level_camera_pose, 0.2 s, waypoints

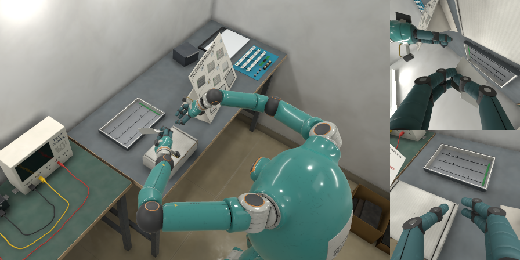R 32 1247 1123, -63 77 10, 16 0 99, 23, tips 0 -21 145, 12 20 146, -12 20 146. L -37 1185 982, -8 32 94, -59 75 -30, 0, tips 0 5 144, 12 -5 146, -12 -5 146. Base. Camera 1386, 7 76 65, 100 -9 0
R508812531437577510516500599023t500500500i500500500m500500500 L491796496492532594441575470000t500500500i500500500m500500500 B500500500

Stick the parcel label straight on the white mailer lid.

R505813531437577510514500599024 L494796498494534594435570471000t500499500i500501500m500501500
